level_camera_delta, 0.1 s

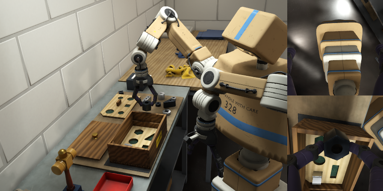R -27 651 1200, 7 100 -2, 98 -8 -18, 33, tips 0 -23 145, 0 26 146. L 169 668 785, 0 100 0, -56 0 83, 126, tips 0 75 146, 0 -74 147. Camera 815, -3 45 89, 100 6 0

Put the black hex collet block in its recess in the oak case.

R491499490500480500485t500534483i500452471 L500500500500500500500
